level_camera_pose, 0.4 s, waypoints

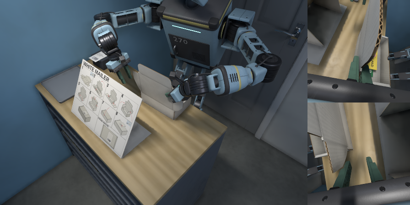R -150 672 849, 32 94 -14, -65 11 -76, 36. L 60 663 720, -50 69 52, 65 -10 75, 3. Base. Camera 836, -1 71 71, 100 2 0
R463668462532594486435511424036 L515666430450569552565490575003 B500500500

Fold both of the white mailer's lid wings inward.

R472668467543587475435510424064 L515667430450569552565491575000
